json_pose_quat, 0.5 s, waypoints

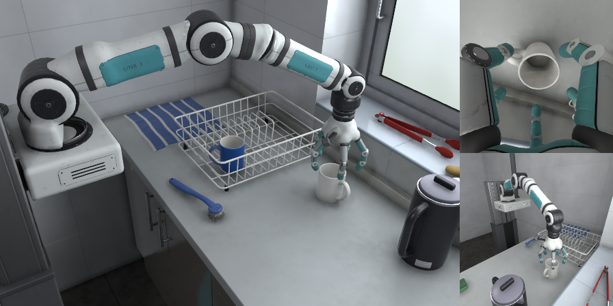R 760 -180 129, 0 0 -100, 51 86 0, 112, tips 0 -64 147, 61 -20 146, 38 52 147, -38 52 147, -60 -20 146. Camera -68 -937 882, 44 71 -56, 85 -52 0
{"arm": {"position": [0.760, -0.180, 0.129], "rotation": [0.002, 0.266, 0.964, 0.000], "gripper": 0.112, "thumb": [0.000, -0.064, 0.147], "index": [0.061, -0.020, 0.146], "middle": [0.038, 0.052, 0.147], "ring": [-0.038, 0.052, 0.147], "little": [-0.060, -0.020, 0.146]}}

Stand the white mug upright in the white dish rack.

{"arm": {"position": [0.757, -0.179, 0.096]}}
